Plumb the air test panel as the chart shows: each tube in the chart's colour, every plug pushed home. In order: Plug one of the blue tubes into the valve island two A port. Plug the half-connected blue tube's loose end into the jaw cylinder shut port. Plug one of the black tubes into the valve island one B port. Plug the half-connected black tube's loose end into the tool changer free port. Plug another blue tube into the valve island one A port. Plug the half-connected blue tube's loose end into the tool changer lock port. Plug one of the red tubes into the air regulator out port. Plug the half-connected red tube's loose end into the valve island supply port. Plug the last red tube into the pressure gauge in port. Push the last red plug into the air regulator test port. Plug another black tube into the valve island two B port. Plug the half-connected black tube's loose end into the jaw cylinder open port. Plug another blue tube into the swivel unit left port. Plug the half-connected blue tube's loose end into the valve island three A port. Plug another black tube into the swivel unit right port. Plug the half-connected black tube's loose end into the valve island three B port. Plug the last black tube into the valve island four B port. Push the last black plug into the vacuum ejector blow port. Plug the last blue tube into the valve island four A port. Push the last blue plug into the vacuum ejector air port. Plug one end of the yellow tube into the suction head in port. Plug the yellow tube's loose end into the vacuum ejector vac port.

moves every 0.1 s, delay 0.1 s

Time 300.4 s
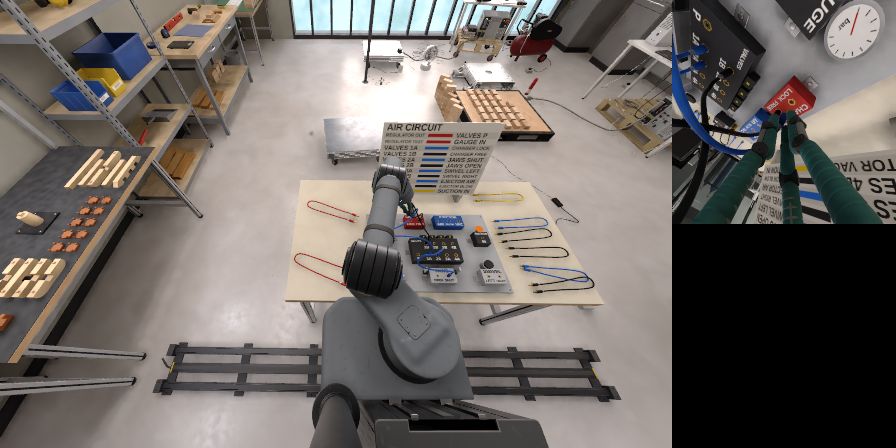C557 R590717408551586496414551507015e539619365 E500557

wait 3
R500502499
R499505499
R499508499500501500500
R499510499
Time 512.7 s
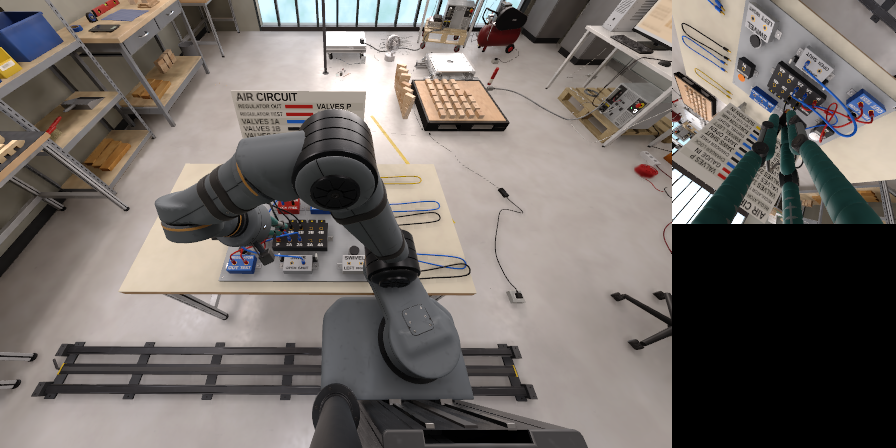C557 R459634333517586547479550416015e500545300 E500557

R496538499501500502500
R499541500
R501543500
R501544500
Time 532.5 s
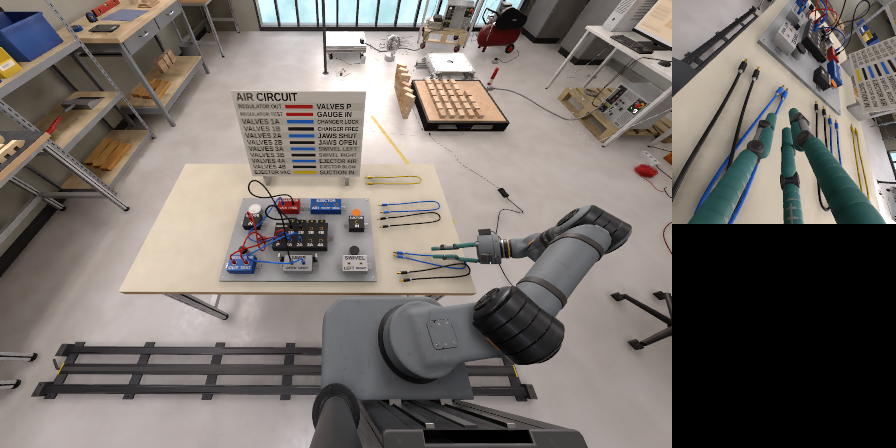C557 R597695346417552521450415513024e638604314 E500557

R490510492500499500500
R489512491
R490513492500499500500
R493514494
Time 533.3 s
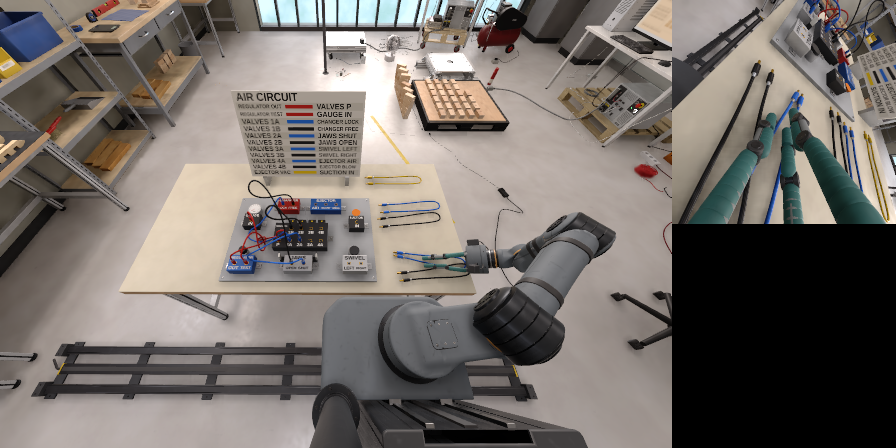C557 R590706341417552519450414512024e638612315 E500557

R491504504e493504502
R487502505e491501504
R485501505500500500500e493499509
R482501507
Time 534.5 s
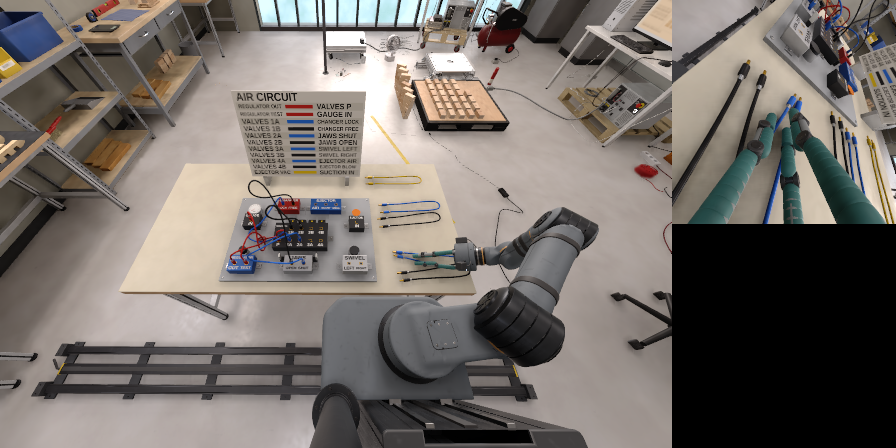C557 R582708345417552519450414512024e634613319 E500557

R498498501
R494497501
R489495502
R485493503
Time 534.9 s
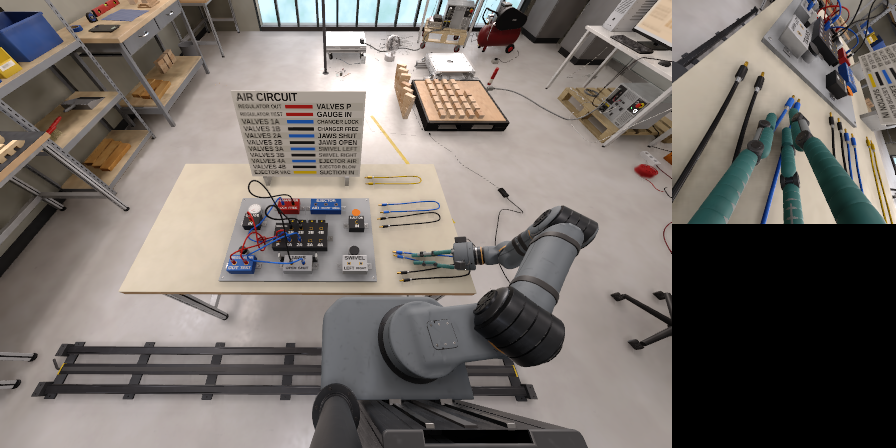C557 R581707345417552519450414512024e633612320 E500557

R483491503
R482491503
R484494503
R487499503500500500500
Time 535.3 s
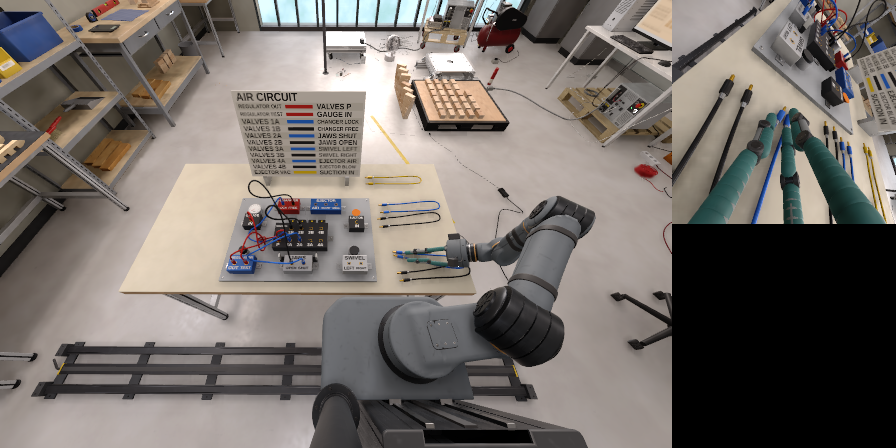C557 R573703346417552519449415512024e629607323 E500557

R492505502
R496510501
R499511500
R500510500
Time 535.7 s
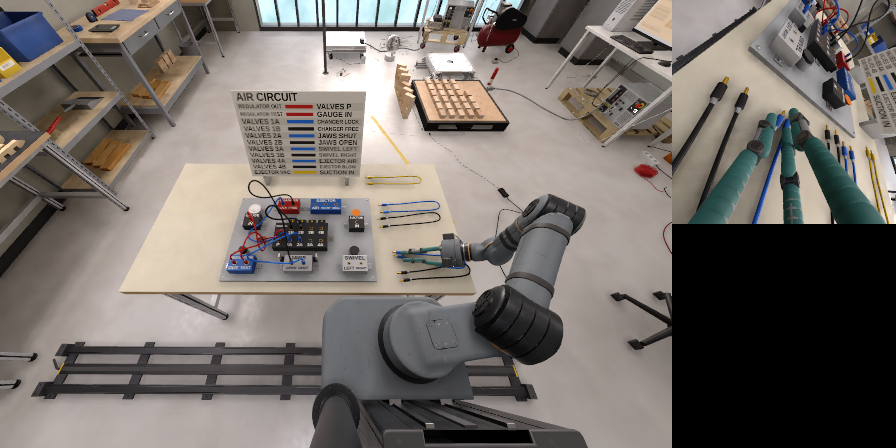C557 R570706347417552519450415512024e627609326 E500557

R500508500
R499505500
R499503500
hold
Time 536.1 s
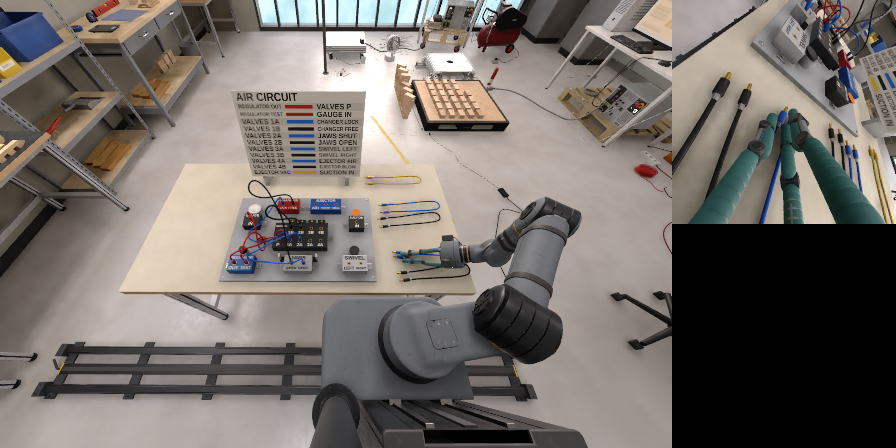C557 R570708347417552519450414512023e627612326 E500557

hold
R499502501500500499476
hold
hold
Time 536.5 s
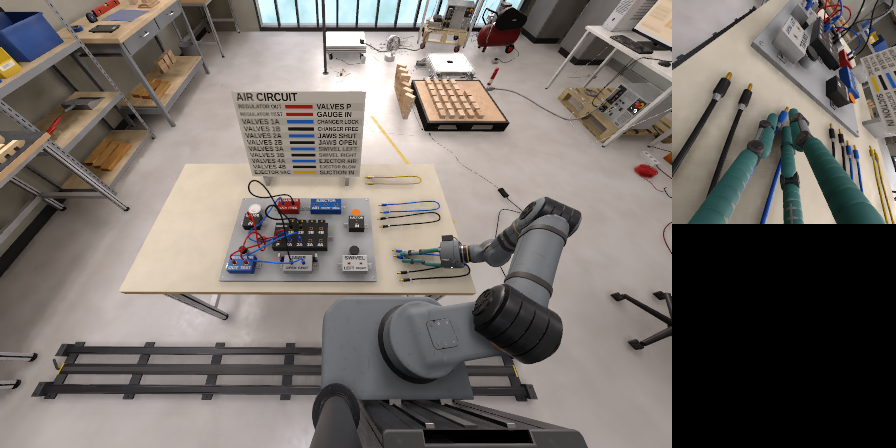C557 R570708347417552519449415512019e627611326 E500557

hold
hold
hold
hold
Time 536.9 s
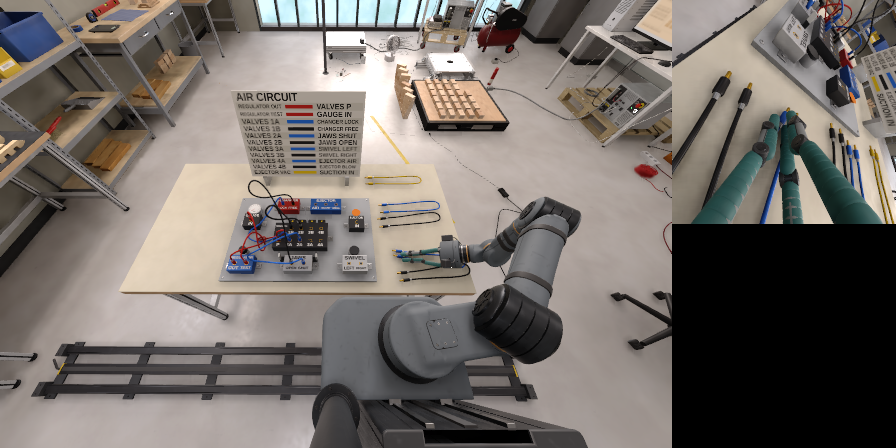C557 R570708347417552519449415512014e627611326 E500557

hold
hold
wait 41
R500500500
R500497500
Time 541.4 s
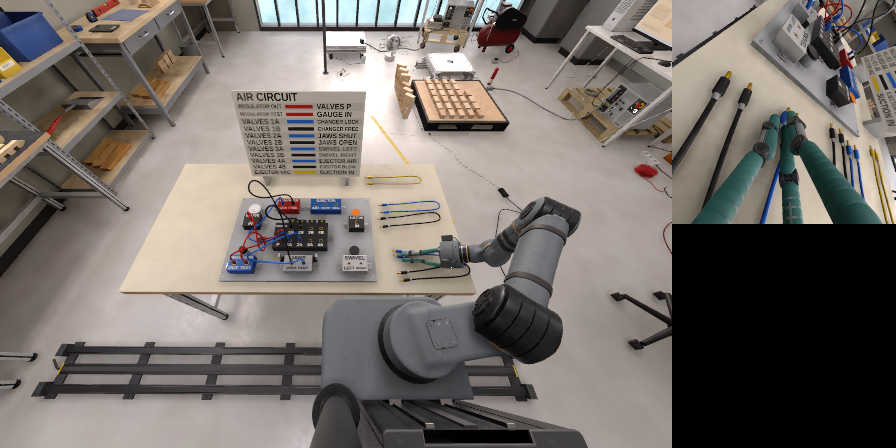C557 R570709347417552519449415512013e627611326 E500557

R500493500
R499487500
R500480500
R500477500
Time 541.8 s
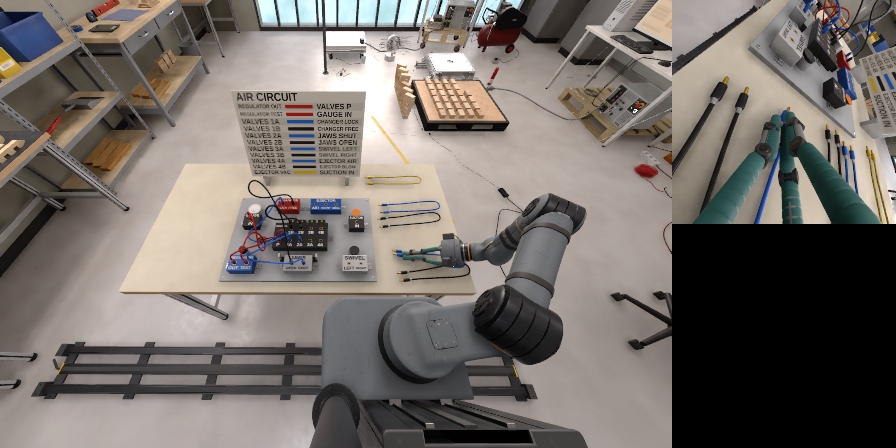C557 R570704347417553519449415512009e627608326 E500557

R500477500
R499482500
R499488500
hold
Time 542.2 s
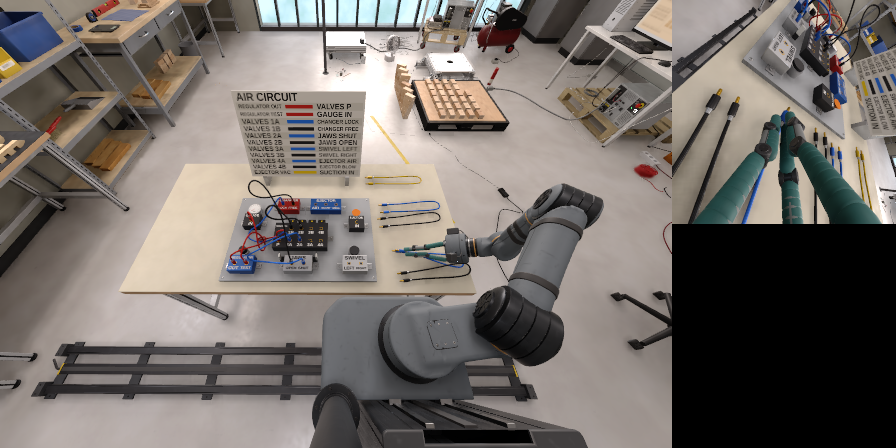C557 R570696347417553520449415512010e626599325 E500557

R500499500
hold
hold
hold
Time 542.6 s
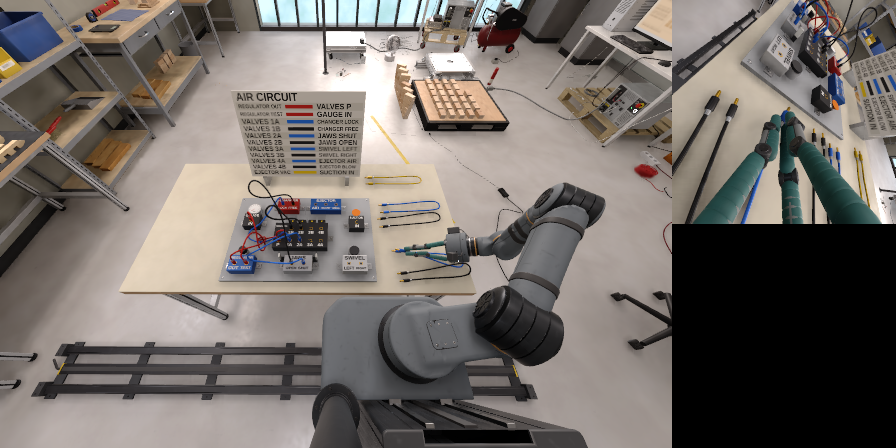C557 R570695347417552519449415512010e626598325 E500557

R500502500
R500505500
R500509500
R501513500
R501517500500500500500
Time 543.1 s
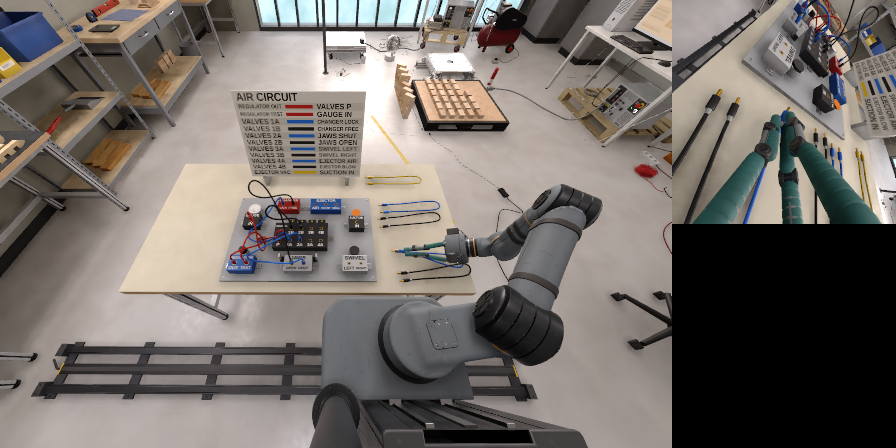C557 R570697347417552519449415512010e626600325 E500557

R500519500
R500518500
R500515500
R501510500
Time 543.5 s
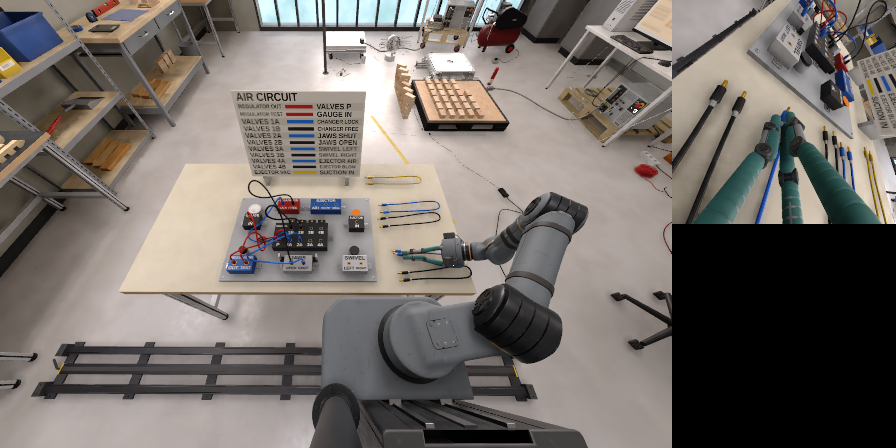C557 R570705347417552519450414512010e627608326 E500557

R501506500
R501503501
R500501500
hold
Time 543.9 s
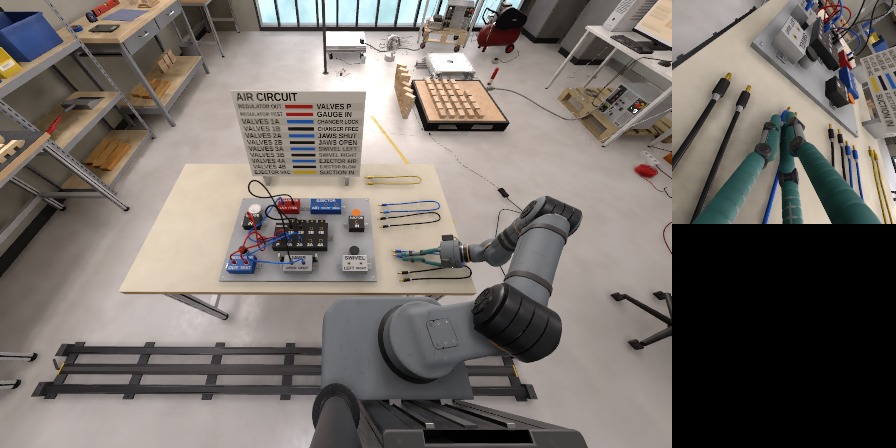C557 R570708347417552519449415512010e627611326 E500557

hold
hold
R500500500500500500515
hold
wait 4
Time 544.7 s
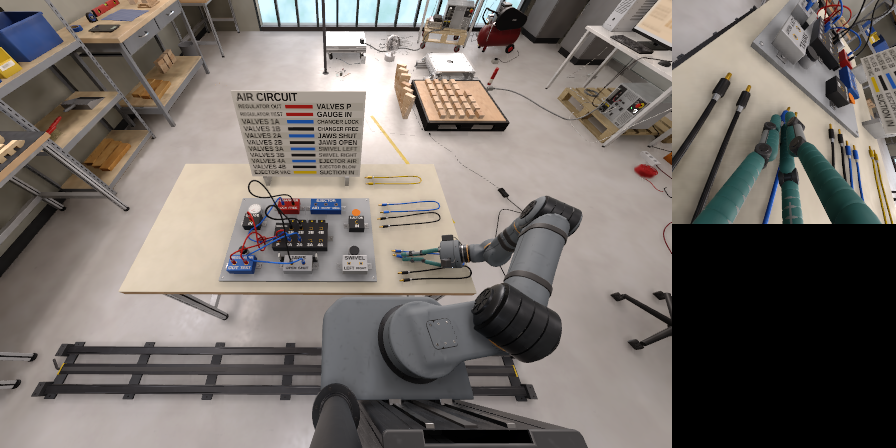C557 R570708347417552519449415512011e627611326 E500557

hold
hold
hold
R502499500
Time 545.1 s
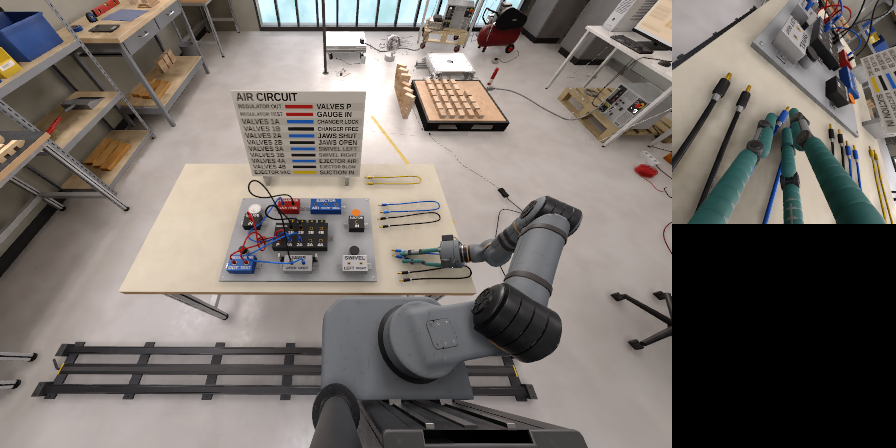C557 R570708347417552519449415512025e627611326 E500557

R505498500
R510495500
R515493500
R520491500
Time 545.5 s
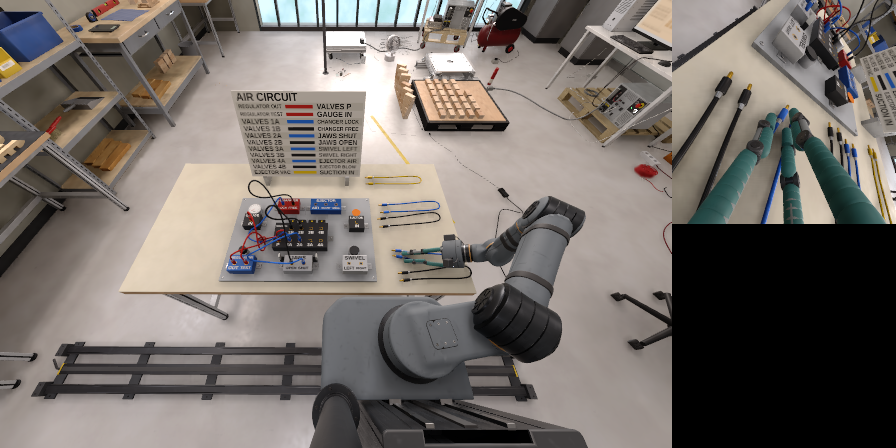C557 R573707347417552519449415512025e629610325 E500557

R523489500
R524488499
R525488500
R524489500
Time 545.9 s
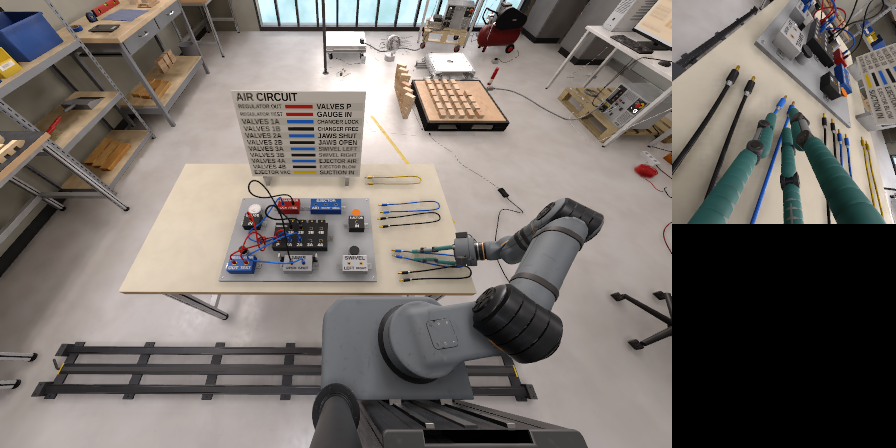C557 R582702347417552519449415512025e633607321 E500557

R524489500
R522490500
R519491500
R514494500
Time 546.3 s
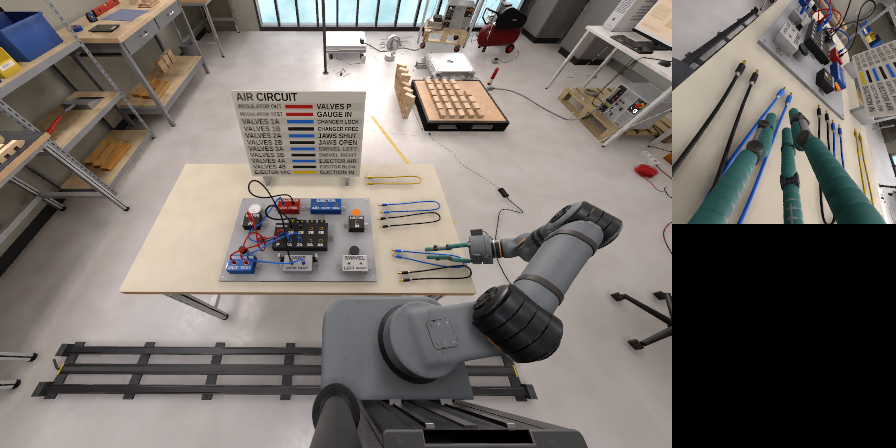C557 R593697347417552519449415512025e636604317 E500557

R509496500
hold
hold
R500500500
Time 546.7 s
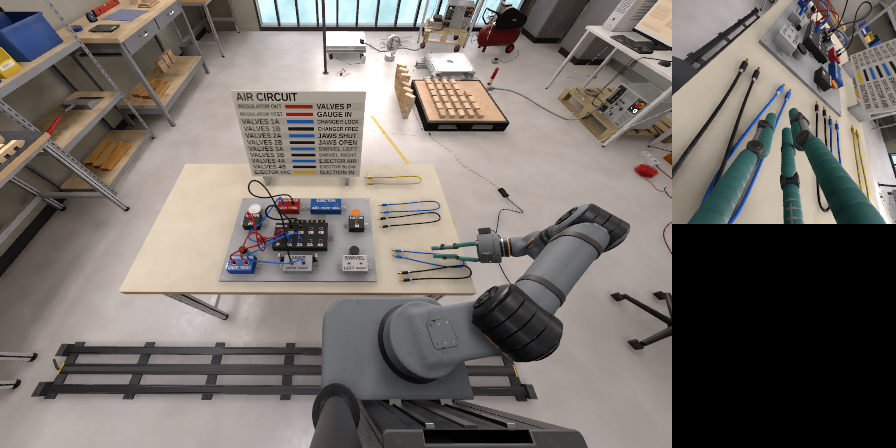C557 R597695347417552519449415512025e638604315 E500557

hold
R500500500500500500493
R498501501500499500500
R495503503500498499500
R490505506500496496500
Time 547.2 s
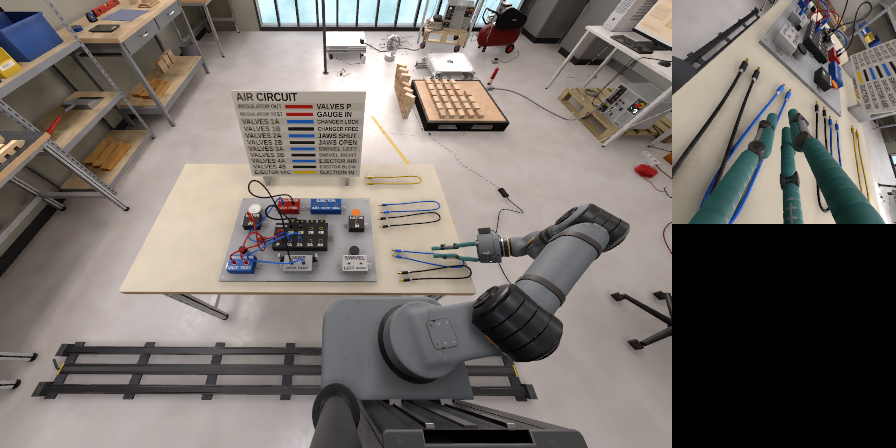C557 R597695347417552519449415512019e638604316 E500557

R486507508499494495500
R483509509499493494500
R483510509499493493500e481496517
R484510509499494494500
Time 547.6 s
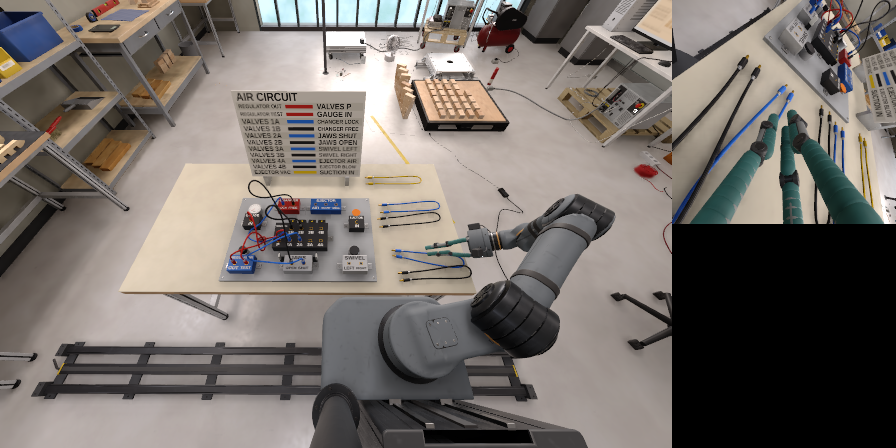C557 R591698350419558512443418508018e633603322 E500557

R487511507499495495500
R491513505499497497500
R495515503500498498500
R499513501
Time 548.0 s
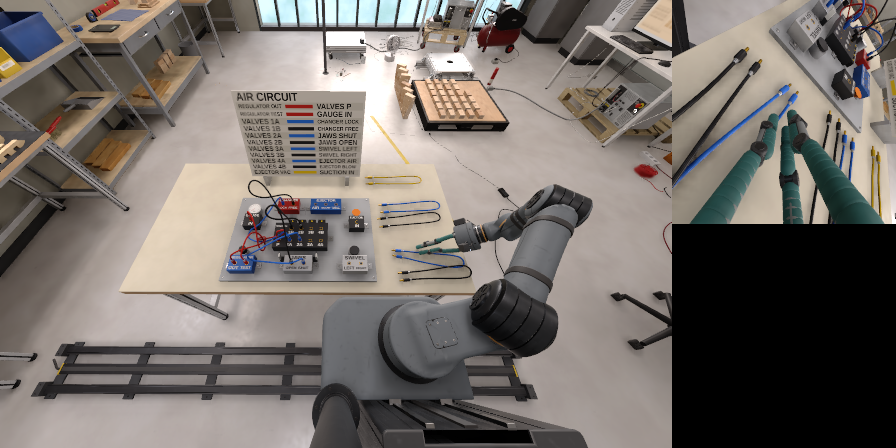C557 R586703353423564505436423505018e626604329 E500557

R500511500
R500507500
R500505500
hold
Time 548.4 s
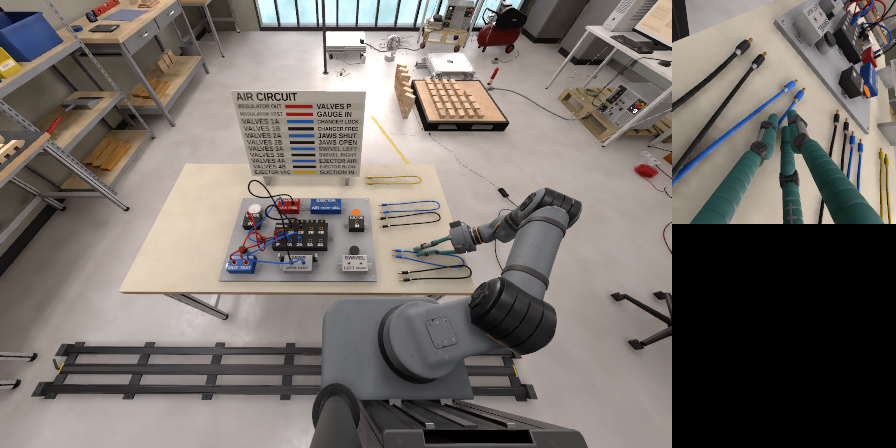C557 R585708353423564504436423504018e626608330 E500557

hold
R501502500500500499482
hold
hold
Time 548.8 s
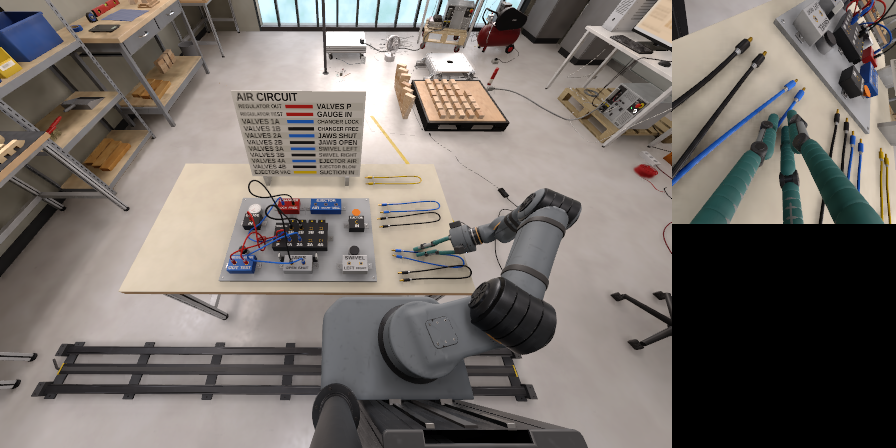C557 R585708354423564504436423504017e626608330 E500557

hold
hold
hold
hold
